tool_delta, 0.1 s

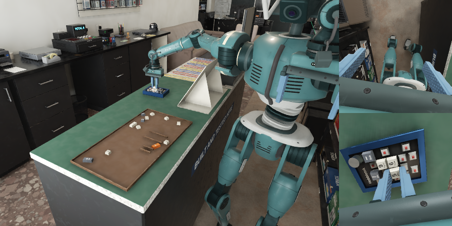R -84 542 1369, 1 100 1, -92 0 39, 17. L 339 238 495, 0 100 0, -72 0 70, 110. Base. Camera 1440, 1 48 88, 100 -2 0

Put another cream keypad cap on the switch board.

R500500505500500500492 L500500500 B500500500
